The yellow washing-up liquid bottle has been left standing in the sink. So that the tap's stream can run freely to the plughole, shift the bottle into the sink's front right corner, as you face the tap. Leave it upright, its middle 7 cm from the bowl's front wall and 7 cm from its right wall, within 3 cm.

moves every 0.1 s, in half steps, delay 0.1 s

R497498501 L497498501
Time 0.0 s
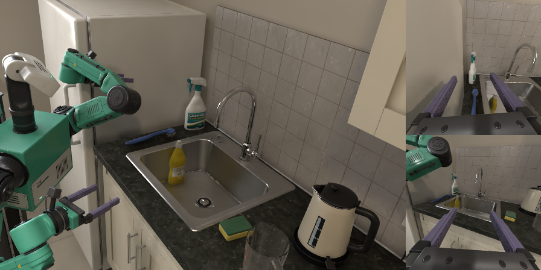C528 R447665456557507582582500443080e365712422 L435632602580521556559486421080e445623528

R497494501 L497496501
R497486501e500488500 L497486501e500488500
R497474501e498472503 L497474501e500472500
R497462501e498460503 L497462501e500460500
R497452501e502456497 L497452501e500456500
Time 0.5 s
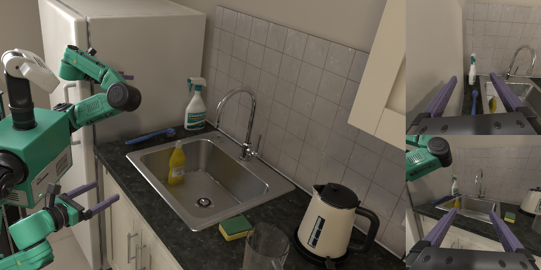C528 R447661456557507582582500443080e365710421 L435628602580521556559486421080e445620528

R497442501e510454490 L497442501e498454499
R498448499e507456493 L497448501e498456499
R498456499e501458498 L498456499e500458500
R497458501e499458502 L497460501e500458500
R497458501e499458502 L497458501e500458500
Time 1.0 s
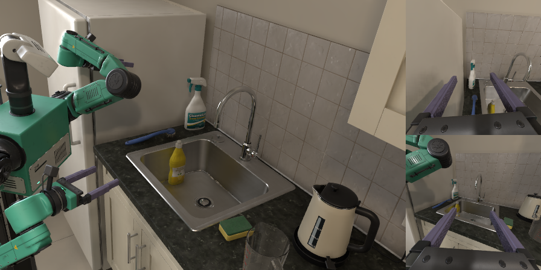C528 R447647456557507582582500443080e367698420 L435614602580521556559486421080e445608528

R497458501e499458502 L497458501e500458500
R499458502e499458502 L497458501e500458500
R499456502e500458500 L497456501e500458500
R497456501e499458502 L497458501e500458500
R497456501e500458500 L497456501e500458500
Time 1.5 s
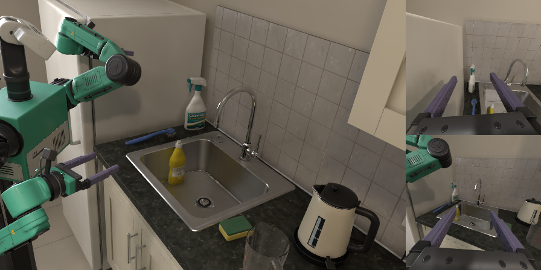C528 R447636456557507582582500443080e367686420 L435603602580521556559486421080e445596528

R497458501e500458500 L497456501e500458500
R497458501e499458502 L497458501e500458500
R497462501e494458505 L497464501e502458501
R497474501e490464510 L497474501e502464501
R497488501e493482507
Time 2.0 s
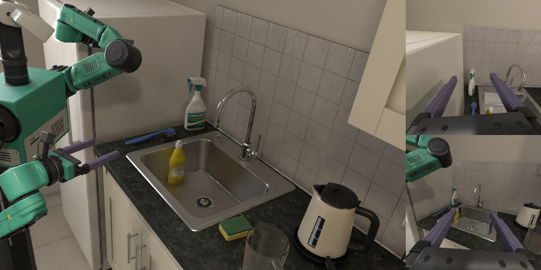C528 R447625456557507582582500443080e366675421 L435592602580521556559486421080e445585528

hold
hold
hold
hold
hold
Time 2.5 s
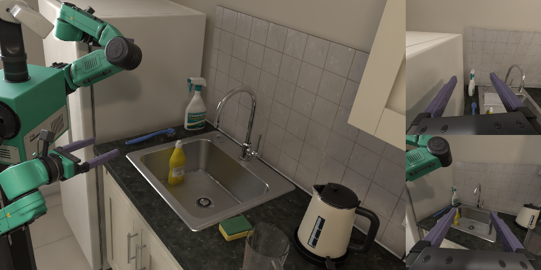C528 R447625456557507582582500443080e365672422 L435592602580521556559486421080e445583528

hold
L502496504502500501500
L510492507504500505500e510518502
L519492511507500507500e515532506
L527490514510502510500e520540506
L537490516513504514500e522550510
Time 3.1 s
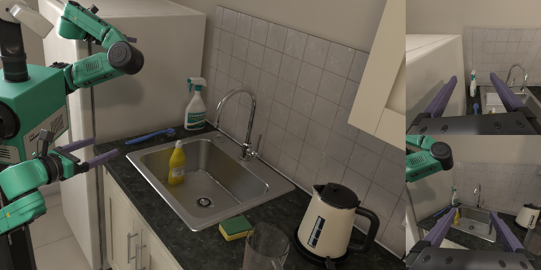C528 R447625456557507582582500443080e365672422 L438591604579522557560491420080e447586528

L547492516516504516500e520562509
R497498501 L557498515516506516500e522574508
L570504515516510519500e518582513
L581514510514514522500e514588512
L591528505513516524500e504596515
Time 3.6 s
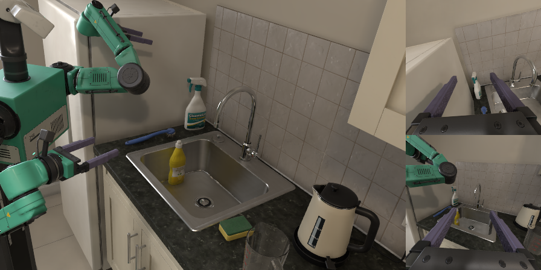C528 R447625456557507582582500443080e365672422 L455590608579528555554512416080e453604531

L598544499512518525500e496608519
L598564495509522526500e487610518
L596586491505524528500e475608522
L591604485500526529500e466608525
L579624481496526531500e455604527
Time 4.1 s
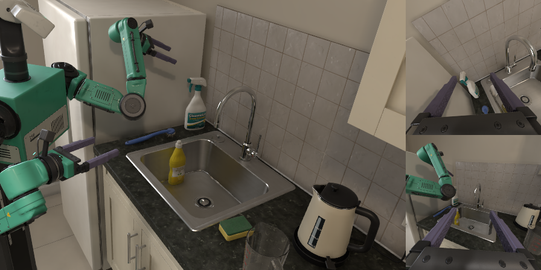C528 R447625456557507582582500443080e365672422 L482608607579545542531530410080e451632536

L564640478491524530500e445596527
L545650477487522533500e437586527
L526654477484520533500e433576529
L506652477481516531500e431566530
L489648478480514530500e430556527
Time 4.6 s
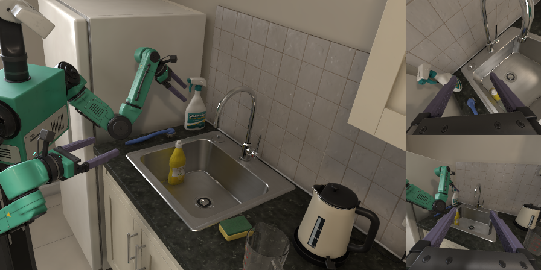C528 R447625456557507582582500443080e365672422 L495647601568571521504525403080e436657543

L475638480480510530500e433546527
L465624483481506528500e437536524
L461606485483504525500e444526522
L460588487484504520500e451520517
L464570489487502515500e460514516
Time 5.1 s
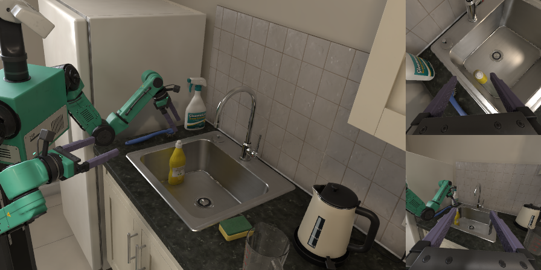C528 R447625456557507582582500443080e365672422 L488681597548588503493507401080e418668550

L470550494491500513500e470510511
L479532495494500508500e482504509
L488514496497500505500
hold
L498498499
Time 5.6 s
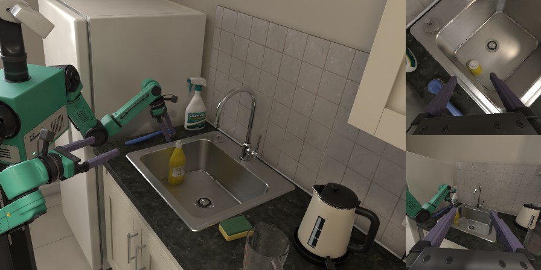C528 R447625456557507582582500443080e365672422 L483692596540591497492500400080e411671552

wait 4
L496496499
hold
hold
hold
L508506498
L519516496
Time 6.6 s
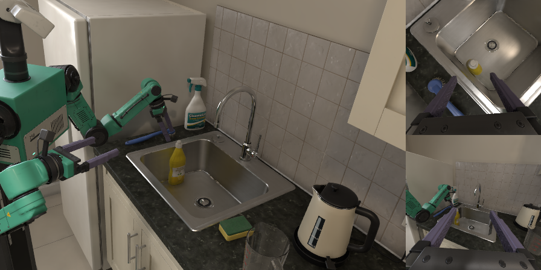C528 R447625456557507582582500443080e365672422 L482691595540591497492500400080e411671552

L531530497
L538542497
L536542498501500498500
L526534498
L514522497
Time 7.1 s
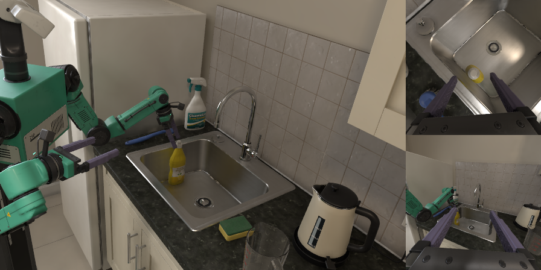C528 R447625456557507582582500443080e365672422 L491700595540592497492500400080e414670552

L505514496
L501506498
hold
hold
hold
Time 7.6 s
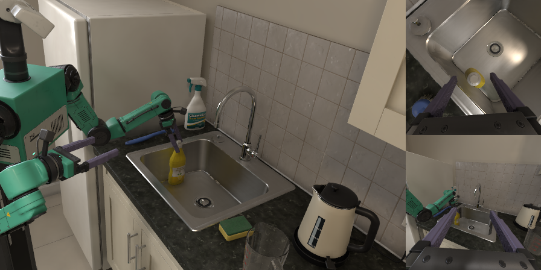C528 R447625456557507582582500443080e365672422 L493704595541591497492500400080e414670552

L498498499500500500460
L498498499500500500460
L497498501500500500460
L497498501500500500460
L498498499500500500460
L498498499
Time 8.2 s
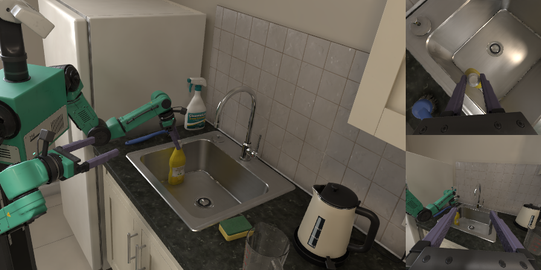C528 R447625456557507582582500443080e365672422 L493704595540591497492500400030e414670552

hold
hold
L497490501
L497474501
L498462499
L498466499e503496507
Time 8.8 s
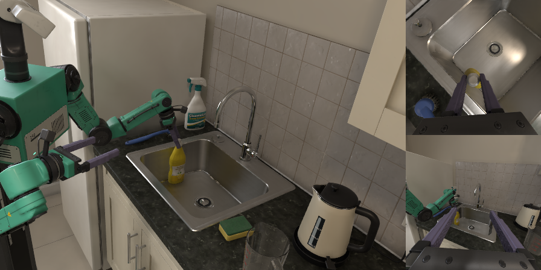C528 R447625457557507582582500443080e365672422 L493701595540592497492500400030e415669552

L497474498
hold
hold
hold
L500494486501502498500
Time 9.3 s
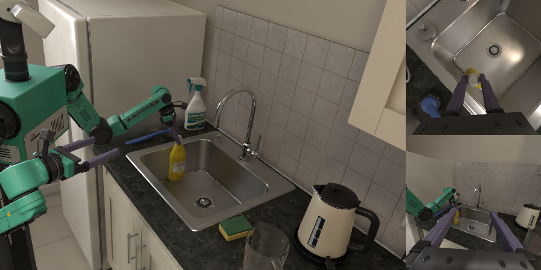C528 R447625457557507582582500443080e365672422 L493698595540591497492500400030e415669553

L506492467501506498500
L512492448498512499500
L519492430498516499500
L524492417500520500500
L527492404498522499500e505502475
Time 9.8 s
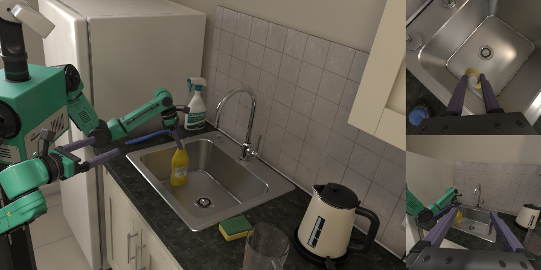C528 R447625457557507582582500443080e365672422 L497698583540591493483500402030e416670549

L528492400499522497500e505502475
L525492401499522497500e508500474
L527492402498524499500
L527494402498524499500
L527494402498522499500
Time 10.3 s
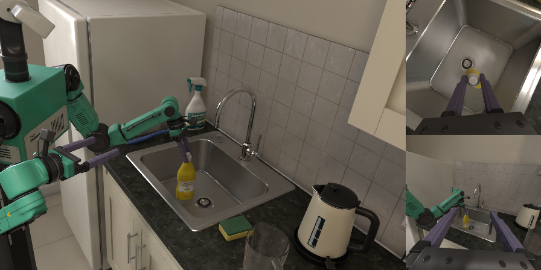C528 R447625456557507582582500443080e365672422 L505697556538591485462500407030e418670542

L527494402498522499500
L527494402498522499500
L526494403498522499500e522486479
L524496409498522499500e523486482
L520498419501520498500e523484482
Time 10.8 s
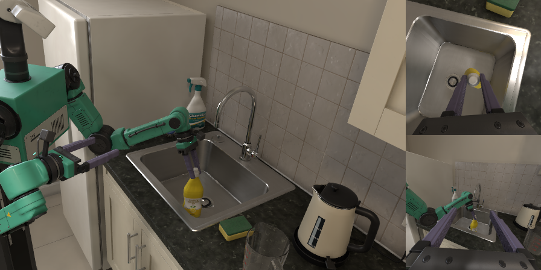C528 R447625456557507582582500443080e365672422 L513697529534591477444500417030e423667535

L518500428500514500500
L517502436498508499500
L512508448
L510512458
L505516475
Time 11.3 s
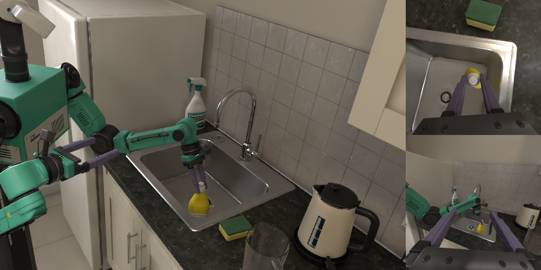C528 R447625456557507582582500443080e365672422 L519700512532591474436500423030e428663529

L501518488
L497514498
L496506502
L496500502
hold
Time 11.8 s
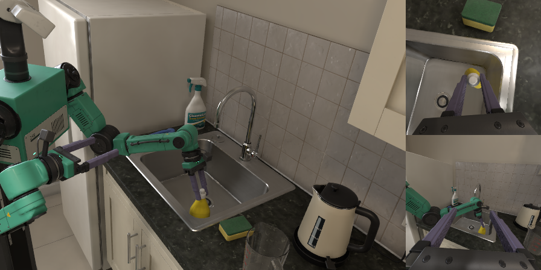C528 R447625456557507582582500443080e365672422 L520704509532591474436500423030e428663528

hold
hold
L499496502500500500500
hold
hold
hold
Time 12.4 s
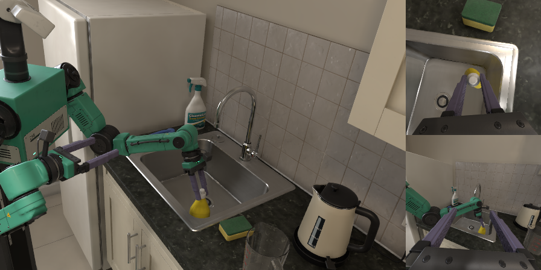C528 R447625456557507582582500443080e365672422 L520704509532591474436500423030e428663528

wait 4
L497494501500500500540
L497498501500500500540
L497498501500500500540
L496498502500500500540
L497498501500500500511
L499500502
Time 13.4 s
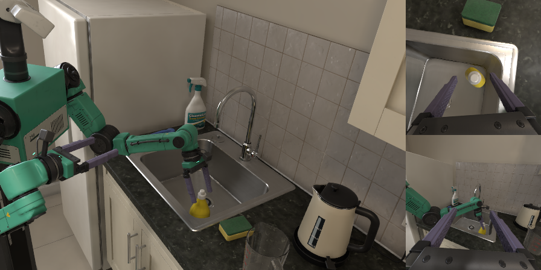C528 R447625456557507582582500443080e365672422 L519704509532591474436500423080e428663528

hold
L495490504
L487474508
L481450514
L475424519
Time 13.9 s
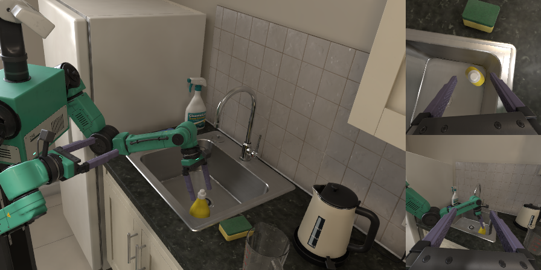C528 R447625456557507582582500443080e365672422 L518700510532591474437500423080e427663528

L475408519
L477402518
L483418515
L490444508e519486504
L495468504
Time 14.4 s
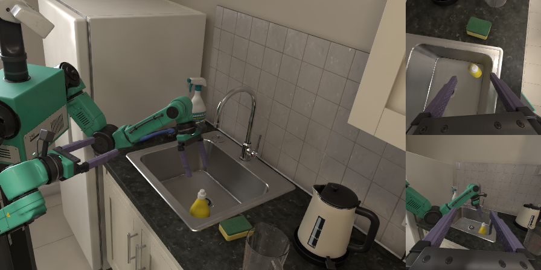C528 R447625456557507582582500443080e365672422 L513678514532591474437500423080e430661526

hold
hold
hold
hold
hold
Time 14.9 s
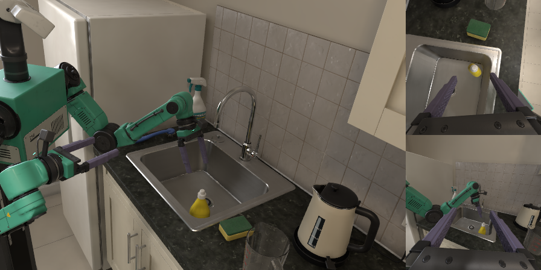C528 R447625456557507582582500443080e365672422 L513676515532591474436500423080e431660527

hold
hold
hold
hold
hold
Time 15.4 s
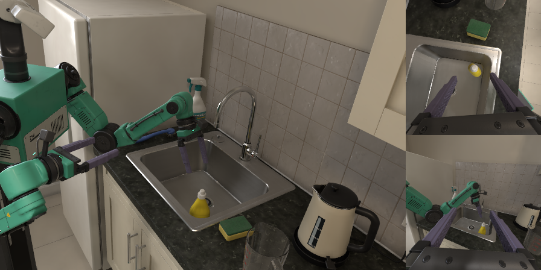C528 R447625456557507582582500443080e365672422 L513676515532591474436500423080e431660527

done
